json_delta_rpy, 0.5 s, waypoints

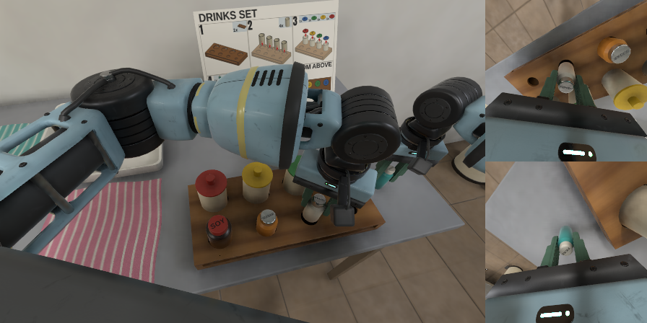R 565 -253 45, -1 0 -100, -1 100 0, 26. L 422 -82 97, 1 1 -100, 25 97 1, 33. Base. Head 12 52. Camera 192 16 491, 60 13 -79, 21 -98 0

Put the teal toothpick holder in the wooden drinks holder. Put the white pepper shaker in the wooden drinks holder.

{"right": {"position": {"x": 0.0, "y": 0.0, "z": 0.2}, "grip": 0.20}, "left": {"position": {"x": 0.0, "y": 0.1, "z": -11.0}, "rotation": {"roll": -0.5, "pitch": -0.1, "yaw": 0.0}, "grip": 0.26}, "head": {"pan": 0.1, "tilt": 0.0}}
